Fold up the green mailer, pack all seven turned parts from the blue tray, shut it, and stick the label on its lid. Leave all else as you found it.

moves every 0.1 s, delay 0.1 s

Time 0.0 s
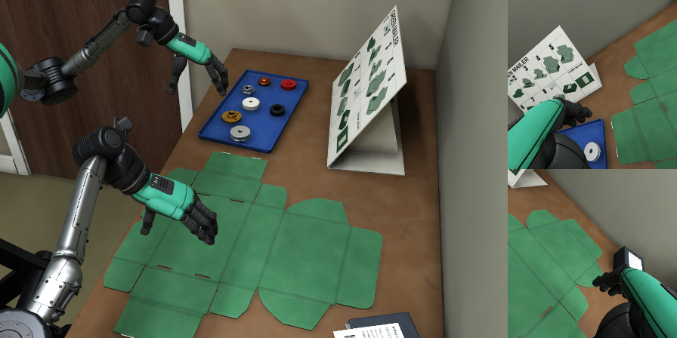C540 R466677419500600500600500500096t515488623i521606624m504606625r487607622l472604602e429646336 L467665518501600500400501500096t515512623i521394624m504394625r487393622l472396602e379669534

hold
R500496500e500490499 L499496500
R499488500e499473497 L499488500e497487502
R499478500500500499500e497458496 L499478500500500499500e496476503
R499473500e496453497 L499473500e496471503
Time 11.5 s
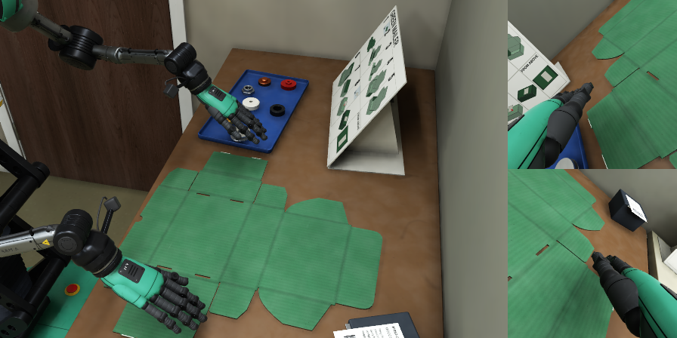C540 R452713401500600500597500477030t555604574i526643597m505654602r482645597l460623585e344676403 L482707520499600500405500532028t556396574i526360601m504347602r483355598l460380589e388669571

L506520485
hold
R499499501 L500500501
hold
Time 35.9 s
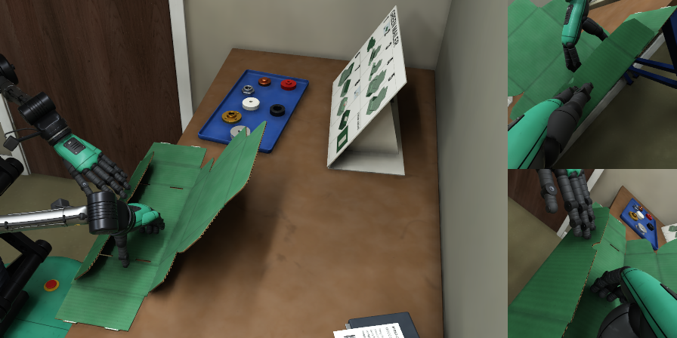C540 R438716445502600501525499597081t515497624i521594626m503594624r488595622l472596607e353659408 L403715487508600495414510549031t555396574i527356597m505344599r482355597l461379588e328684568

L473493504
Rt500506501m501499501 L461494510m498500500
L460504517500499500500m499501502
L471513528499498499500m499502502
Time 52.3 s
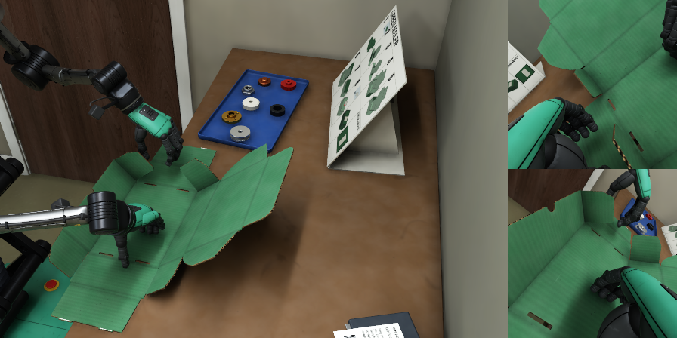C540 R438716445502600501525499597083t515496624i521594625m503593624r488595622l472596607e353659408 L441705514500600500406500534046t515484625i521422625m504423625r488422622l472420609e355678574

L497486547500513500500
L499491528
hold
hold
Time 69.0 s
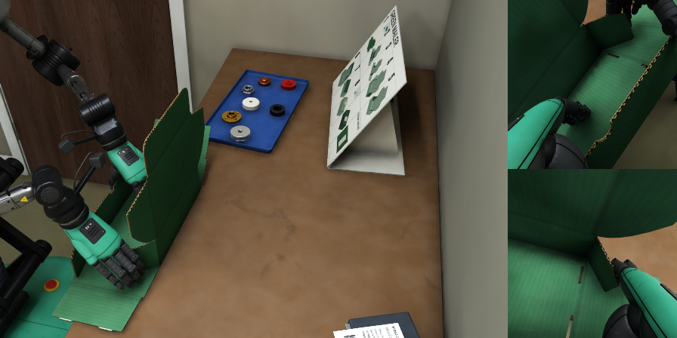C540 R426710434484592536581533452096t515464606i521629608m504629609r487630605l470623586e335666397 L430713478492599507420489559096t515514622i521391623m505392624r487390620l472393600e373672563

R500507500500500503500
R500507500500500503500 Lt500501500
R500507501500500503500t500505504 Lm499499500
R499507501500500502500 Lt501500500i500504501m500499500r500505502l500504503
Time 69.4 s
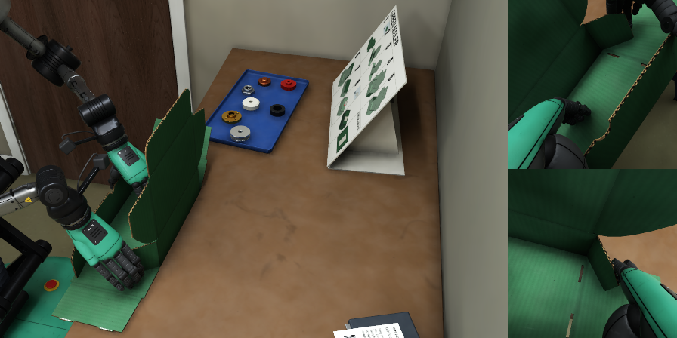C540 R426711434480591538580537452096t515464607i521628608m504630609r487630605l470623586e336665398 L430714478491599508420488559096t514515621i521391623m504392624r487390620l472393600e373672563

Lt501494502i500505501m500501501r501500500l500501500
Rt501505503 Lt500495502i500503501r500499500
Lt500496501i500502501r500504501l500501501
Lt500499500r500506501l500503502
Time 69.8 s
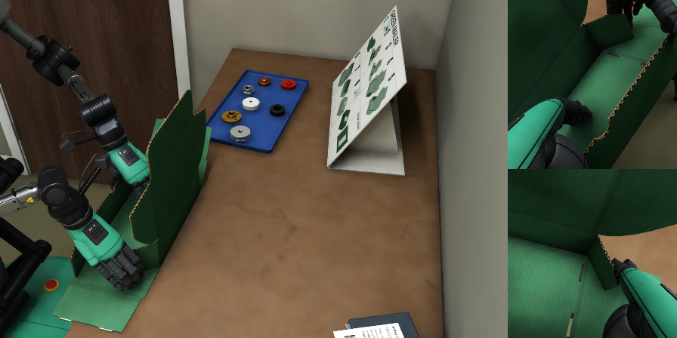C540 R426711435480590538579538452096t515464607i521628608m504630609r487630605l470623586e336665398 L430713478491599508420488559096t515511623i521395624m503392624r488391621l472396602e373672563

R499507500500500502500i500500501 Lt500501500r500506501
R499508501500500503500 Lm501500500r500499499l500502501
R498509501501500504500t500506504m499498501 Li500497499m501502501l500496498
R498509501502500505500i499500500 Lt500501500i500500501r500503500l500501501
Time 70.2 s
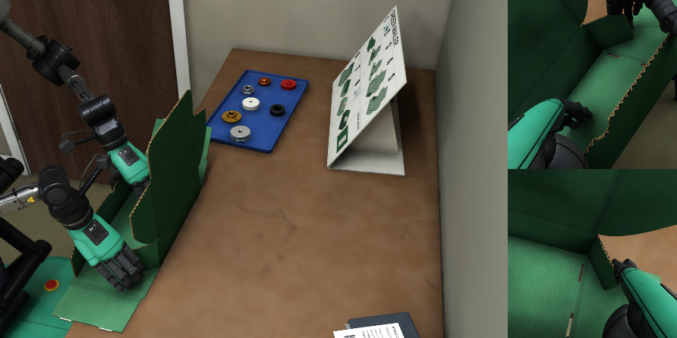C540 R426711435478590537579539452096t515464607i521629608m505630608r487630605l470623585e337665398 L430713479491599508420488559096t515512623i521397625m504392624r488396621l472399604e373672563

R498510501502500505500 Li500497499m500499500r500495499l500496498
Rt501505504m498497503l500501499 Lt500502499i500497498m500499499l500495497
R498510501501500504500
Ri501500500m497496504 Lt500499501i500499500m500503501r500502501l500501500
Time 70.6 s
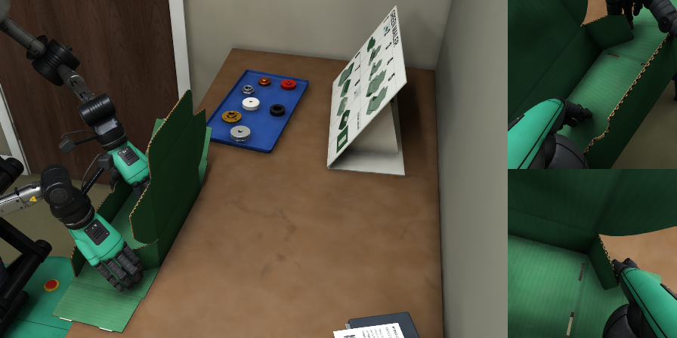C540 R426711435477590538578540452096t515465608i520629608m505631607r488630605l470624585e338665399 L430714479491599508420488559096t515513622i521396625m504391624r488391620l472394601e373672563

Rt501504503r499499501 Lt500502499i500495497m500499500r500499500l500499499
Rt502504503 Li500496498m500499500
R501501500500500500500m496496504 Lt500502499
Rm496495505
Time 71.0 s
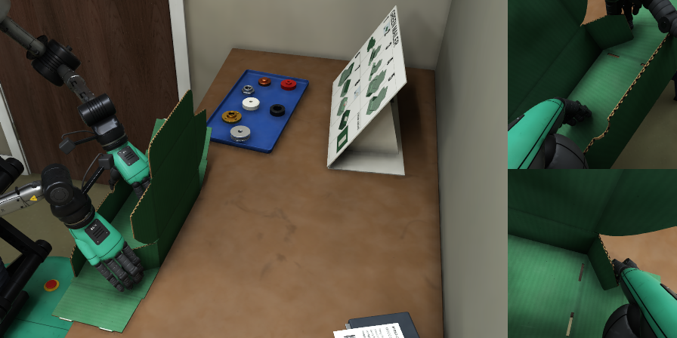C540 R426711435477590537578540452096t515465607i521629608m505631608r487630605l470624584e337665398 L430714479491599508420488559096t515514621i521392623m504391624r487390620l472393600e373672563

Ri501499499
Rm501500500
Rm501501499r501501500 Lm501498500
R500503500501500502500t502503502m502501499
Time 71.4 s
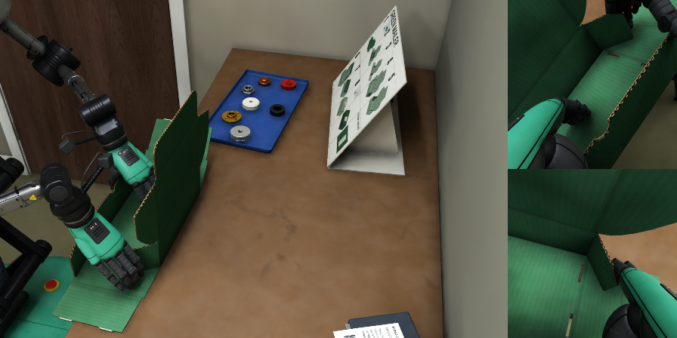C540 R426710435478590537579539452096t515466608i522628607m502628611r487629606l470624584e337665398 L430714478491599508420488559096t515515621i521392623m504392624r487390620l472393600e373672563

R499505500503500505500m502501499
R498508501505499509500i500500501m502501499
R498509502505499509500t501501501m501501500 Lm500498499
Rm500501501r499499500
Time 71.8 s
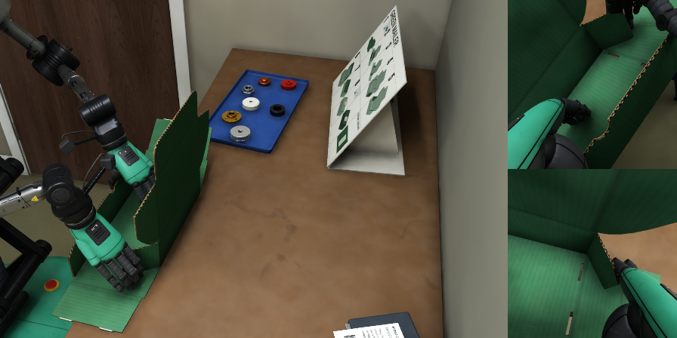C540 R426710434473588539576544453096t516468609i522629607m504629608r488631605l470624584e339664399 L430713479491599508420488559096t515515621i521392623m505390624r487390620l472393600e373672563

R497511502t499498499i499500501 Lm499500500
Rt499497498r499498501 L502500499m500501500
hold
R497511502m500501503r499498502
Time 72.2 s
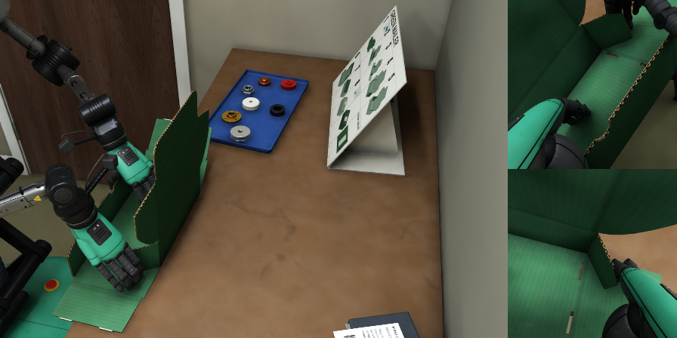C540 R426710434473588539576544452096t516465608i521629608m504629607r488631604l470624584e339665399 L430714478491599508420488559096t515516621i521392623m504390623r487390620l472393600e373672563

R497512502503499504500i500499500r499497502 Lt500499500
R496513502503499503500
R496513502503499503500
R497513502504499503500i501500500m501502503
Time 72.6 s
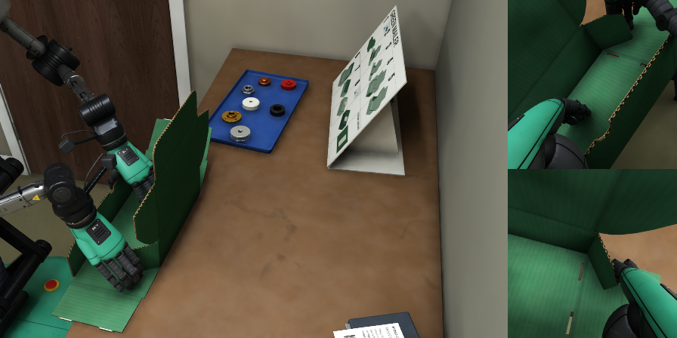C540 R426710435476589538577541452096t515465607i521628608m504629608r487629605l470624584e338665399 L430713478491599508420488559096t515515621i521392623m504390623r487390620l472393600e373672563

R497514502504499503500r499499501
hold
Rt499501500r500501500
Rr501501499
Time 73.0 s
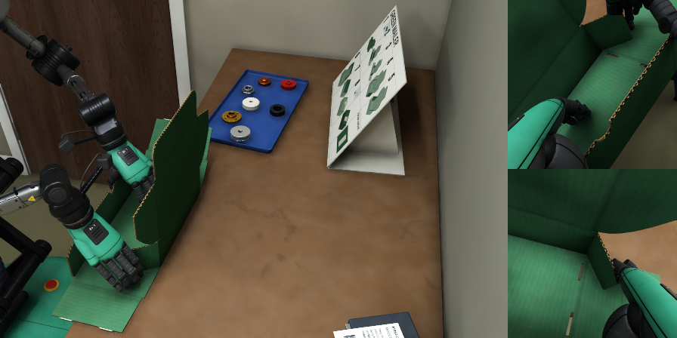C540 R426711435478590537578539451096t515463606i521629608m504629609r487629606l470624584e337665399 L430713478491599508420488559096t515515621i521392623m504390623r487390620l472393600e373672563

hold
Rm501503502r501501499
R497514502504498505500t500502502r500501500
R497514502503498503500
R497515502
R497515502503499503500t499503502 Lt500500501
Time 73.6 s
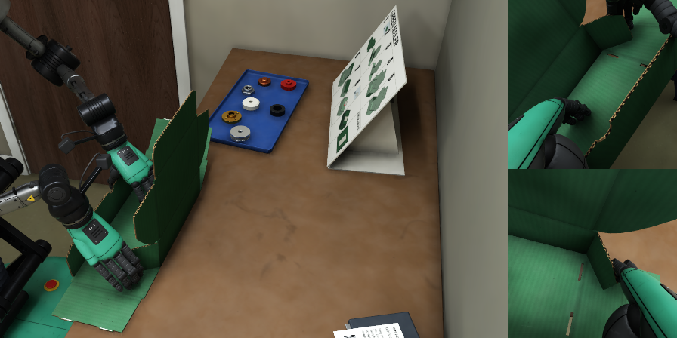C540 R425711435479591537579538451096t516464606i521629608m504629610r488630605l470624584e336666398 L430713478491599508420488559096t515515621i521392623m504390623r487390620l472393600e373672563

R497515502503499503500
Rm501503501
Ri499500500
hold
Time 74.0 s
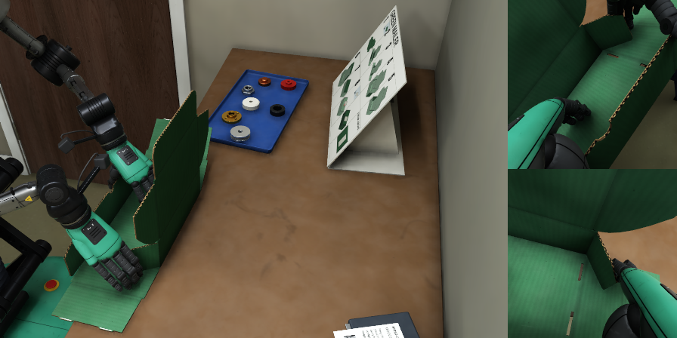C540 R425711435480591537579537451096t516464606i520629608m504629610r488630605l470624584e336666398 L429713479491599507420489559096t515517621i521392623m504390623r487390620l472393600e373672563

Rt498504503
L501495500t499497500
Rm502503500 L499486500
Ri501500500 L497476500t499498500
R498515501 L497469500t500501500
Rt498505504 L497461502500500500500
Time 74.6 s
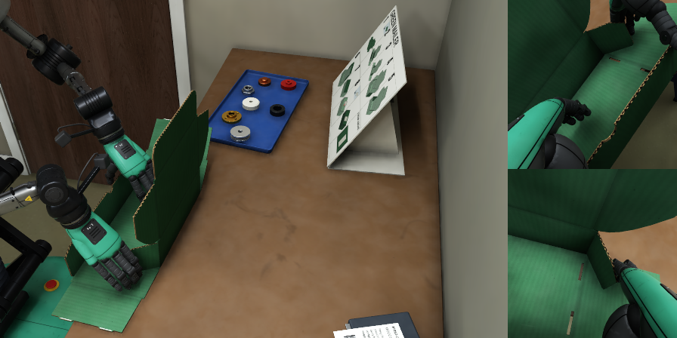C540 R425711435480591537579537451096t515464606i521629608m504630609r488630605l470624584e336666398 L428706479491599507420488559096t514514622i521392623m504390623r487390620l472393600e374671564

L498454504499500499500
L497454514496501496500
L498459526493501491500
Rt498506504m501502500 L500470540491502490500
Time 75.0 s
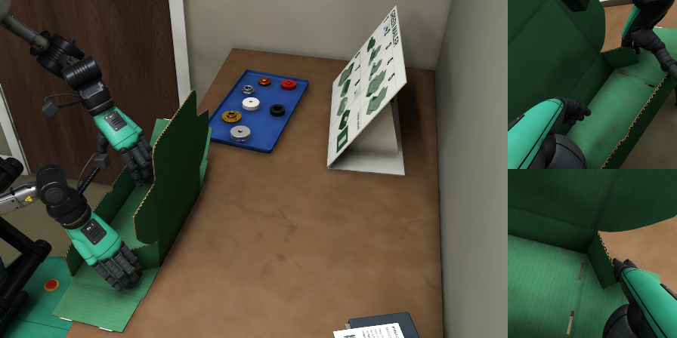C540 R425711435480591537579538451096t515464606i521629608m504630609r488630605l470624584e336666398 L426688483496600503420495560096t515515622i521392623m504390623r487390620l472393600e374669571

L505480548492503491500
Rt498506505m501501501 L510491552494504494500
L514498554496504496500
Rt498507505 L516501555497504498500
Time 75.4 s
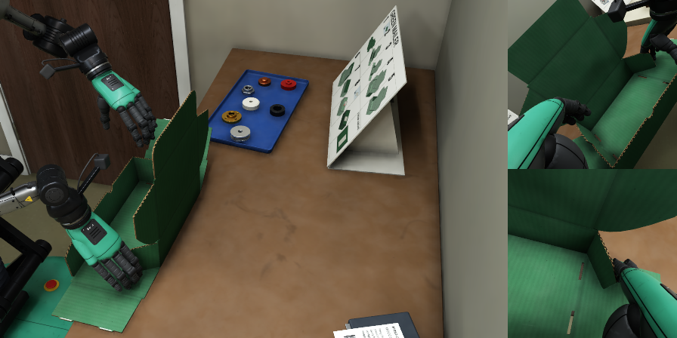C540 R425711435480590538579538451096t515464606i521629608m504630608r488630605l470624584e336666398 L428680502509599493423511563096t515515622i521392623m504390623r487390620l472393600e364662593

L516501555498504498500
Rm501500502 L517503554498504498500
L517505553498505498500
Rt499507506 L519509551497508498500
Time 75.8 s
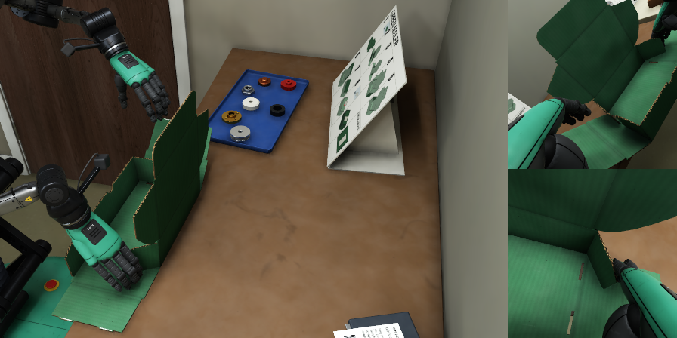C540 R425711435480590538579538451096t515464606i521629608m504630608r488630605l470624584e336666398 L433680525512599489428517567096t515515622i521392623m504390623r487390620l472393600e353647609

Rt499508506m501500503 L522514550497510497500
L524519549496512497500e490498504
Ri500500501 L525521546496514497500
Rt498508506 L518516531497511497500
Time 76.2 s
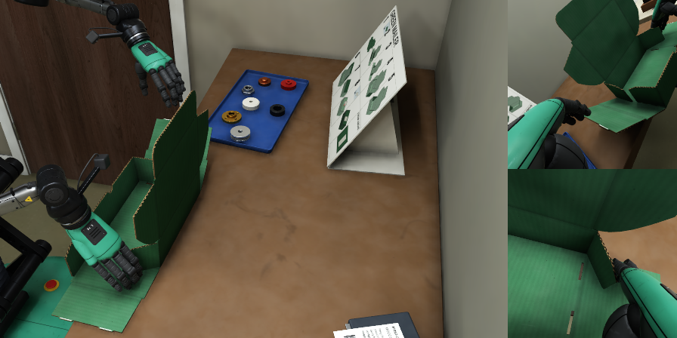C540 R425711435480590538579538451096t515464606i521629608m504630609r488630605l470624584e336666398 L441686545514597482440523576096t515515622i521392623m504390623r487390620l472393600e349644612

Rm501499502 L509508512
Rt498509506 L503503501500501500500
Ri500499500
L502501498
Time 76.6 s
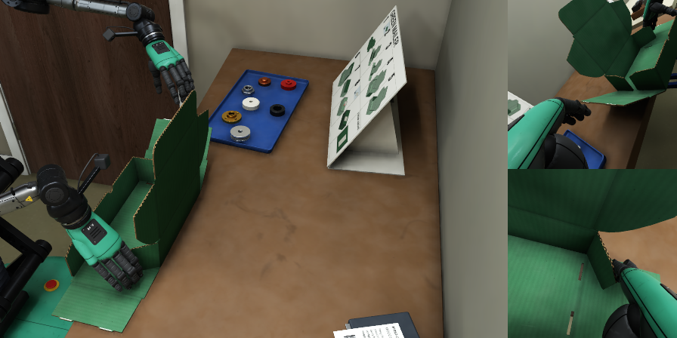C540 R425711435480590538579538451096t515464606i521629608m504630609r488630605l470624584e336666398 L445689551515596478446526580096t515515622i521392623m504390623r487390620l472393600e349647611

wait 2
Rt498510507
Rm501499503 L503501498
Ri500500499
hold
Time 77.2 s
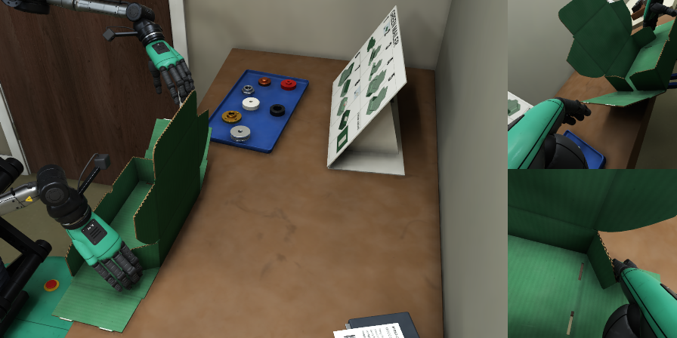C540 R425711435480590537579538451096t515464606i521628608m504630609r488630605l470624584e336666398 L445689551515597478446526580096t515515622i521392623m504390623r487390620l472393600e349647611

hold
Rt498511508
R496515500 L500502498 B501501500
R493515498i500500501 L497502496 B504504500
R491515496 L495501495 B506506500
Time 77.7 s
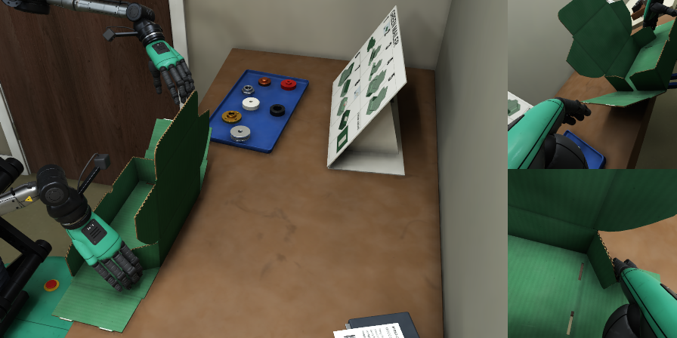C540 R425711435480590538579538452096t515464607i521629607m505630609r488630605l470624584e336666398 L444689551515597478446526580096t515515622i521392623m504390623r487390620l472393600e349647612

R490515496m500498503 L495501495 B507507500
R490515497 L495502495 B507507500
R491515497 L496501495 B506506500
Rt498512507 L499501496
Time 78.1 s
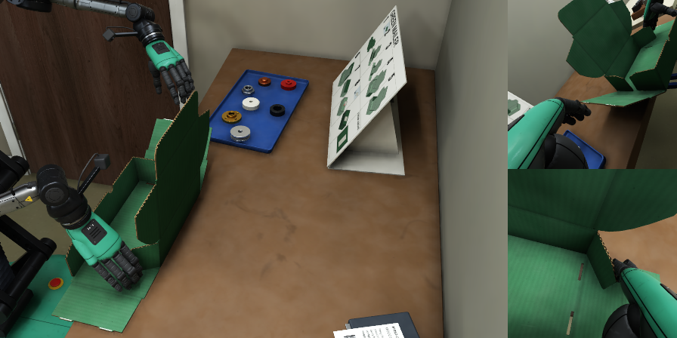C540 R425711435480591537579538451096t515464607i521629608m504630609r488630605l470624584e336666398 L445689551515597478446526580096t515515622i521392623m504390623r487390620l472393600e351646614

hold
hold
Rm501499502
hold
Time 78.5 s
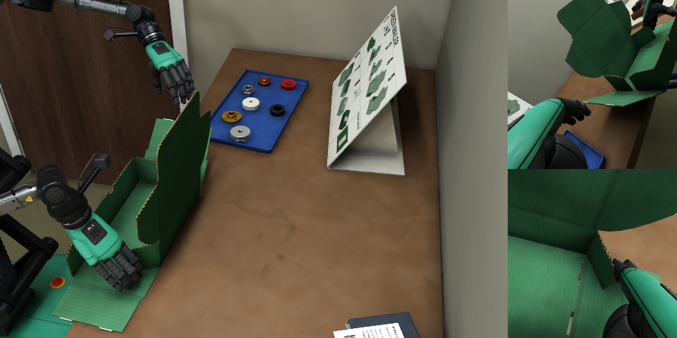C540 R425711435480590538579538451096t515464607i521629608m504629609r488630605l470624584e336666398 L445689551515597478446526580096t515515622i521392623m504390623r487390620l472393600e351646615

hold
R502501499500500500500 L505519497495508498500t501495502i500504502m500504502r500505501l500504503
L508536493490516496500t500489503i500510503m500510502r500511501l500508505
L509543489486519494500t500489502i500511502m500511501r500511501l500509505
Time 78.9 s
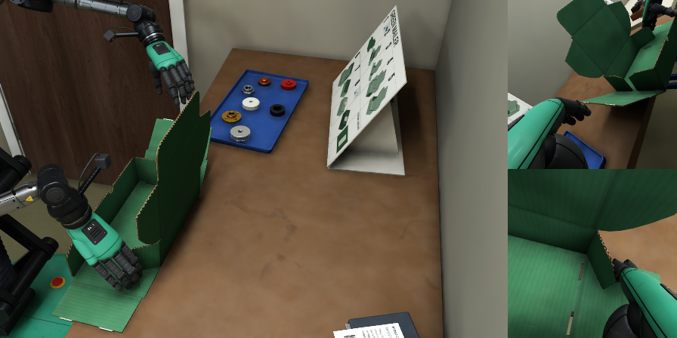C540 R425710435480591537579537451096t514468609i521629608m505629610r488630605l470624584e336666398 L445694550515595473452530582096t515513623i521394624m504393624r488393621l472395601e352653610

Rt500507505m500500499 L510536487485518494500t500498501i500501501m500501501r500503501l500503502
Rt501506505 L509526483485516494500t500490503i500503502m500500501r500501500l500501501
Rt501505504 L511516479485513495500t500505499i500503500m500504500r500502500l500497499
Rt501504503m500501499 L512507476485510495500t500500499i500502500m500504500r500503500l500502501
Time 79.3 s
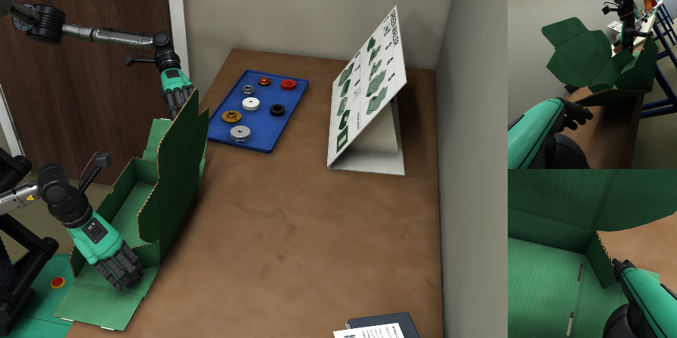C540 R426710435479590538579538451096t514468609i521629608m505629610r488630605l470624584e336665398 L450706543513586450476551582088t515502626i521401626m504398626r488401621l472400605e361666595

Rt501504503 L512501474485509496500t500501499m500504500l500502501
Rt501504503m499501499 L508496473486507497500t500497500
Rt501503503 L505494473487506498500t500498500
Rt501503503 L501492473489505498500
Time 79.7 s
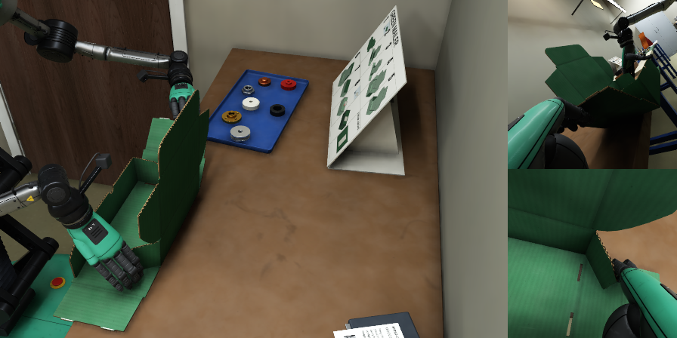C540 R426710434479590538579538451096t515467609i521629608m504629609r488630605l470624584e336665398 L453705532510573432488569572084t515503625i521405627m504404626r488403622l472402606e370670584

Rt501503502 L498490473490504499500t500492501m500502500
R500503500 L496489472490504499500t501480501i500502500m500505499
L495490472490504499500t501473500i500507501m500507499
Rt501503502 L495491471490505499500t501482500i500504501m500505500
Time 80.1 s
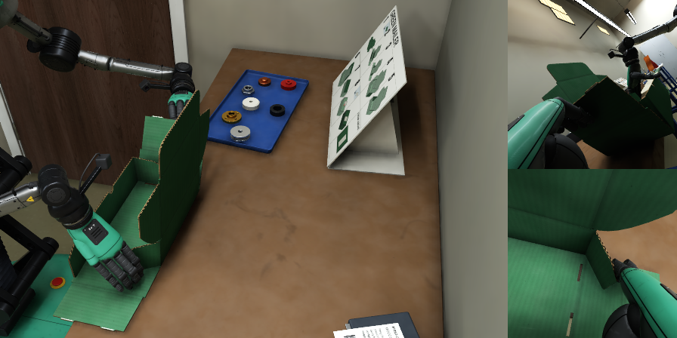C540 R426710434479590538579538451096t515465608i521629608m504629609r488630605l470624584e336665398 L452701520507561421495579561066t515490626i520409628m504407625r488403622l472402606e371672577

L495492471489505500500t499518499i501491497m499495501
Rt501503502 L495494470489506500500i501485495m499493500
L495497470490506500500i501485494e510500480
L495499470493506500500i501488493e511498482
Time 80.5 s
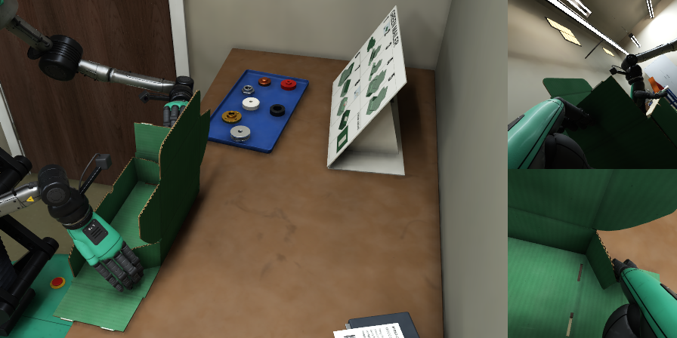C540 R426710434480590538579538451096t515465607i521629608m504629609r488630605l470624584e336666398 L450697508500549413499587549079t515499625i521405627m504404625r488403622l472402606e375673568

L495501471496506500500i501493495
L495502474501506500500i501497497
L496503478506506499500i500502501
Rt501503502 L498505483512507499500i499506504m501499501
